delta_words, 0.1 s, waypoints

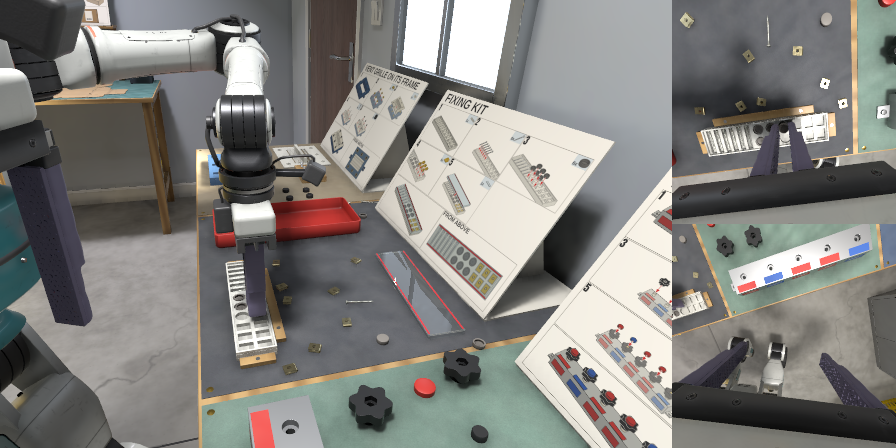R -198 198 189, 0 100 0, -16 0 -99, 128. L -105 380 516, 0 100 0, 28 0 -96, 16. Base. Camera 412, 1 44 90, 100 -3 0

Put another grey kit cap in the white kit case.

R away 1 L down 8 tipaway 0 open 10 B500500500
